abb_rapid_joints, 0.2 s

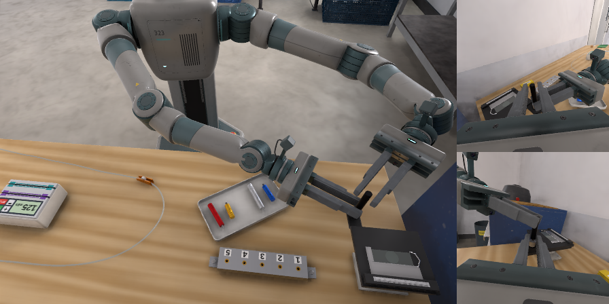R joints 78 -22 -78 40 -138 8 28, 792 441 102, 56 82 -10, 83 -56 0, 18. L joints 75 62 -61 64 142 -56 -67, 792 447 155, 62 -75 -23, -77 -64 0, 26. Torso joints 496. Camera 1063 158 635, -65 1 -76, 5 100 -3
T_ROB_R: MoveAbsJ [77.6,-21.7,-77.7,39.7,-138.1,8.3,27.6], vmax, fine, tool0;
T_ROB_R: g_MoveTo 17.8;
T_ROB_L: MoveAbsJ [74.5,61.6,-60.8,64.4,142.1,-55.6,-66.9], vmax, fine, tool0;
T_ROB_L: g_MoveTo 25.8;
Set_torso [495.9];

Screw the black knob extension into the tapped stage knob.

T_ROB_R: MoveAbsJ [77.6,-21.8,-77.6,39.5,-138.3,8.2,27.5], vmax, fine, tool0;
T_ROB_R: g_MoveTo 0.0;
T_ROB_L: MoveAbsJ [78.3,61.8,-63.8,64.9,137.3,-56.9,-62.3], vmax, fine, tool0;
